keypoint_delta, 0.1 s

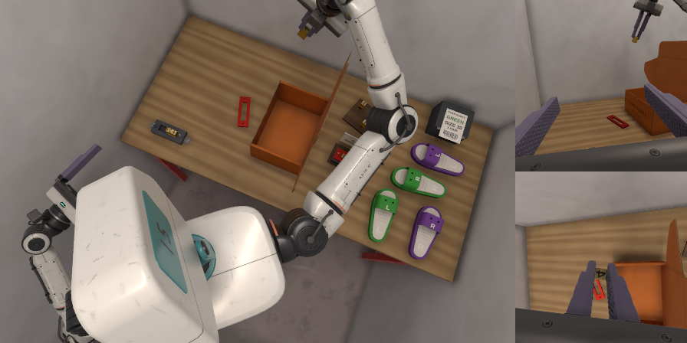R 132 703 549, -12 93 35, 78 31 -54, 17. L -389 817 215, 64 0 77, 76 -13 -64, 128. Base. Camera 1940, 0 97 23, 100 0 0

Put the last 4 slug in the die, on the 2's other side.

R431498490514493515493481543 L500500500 B500500500
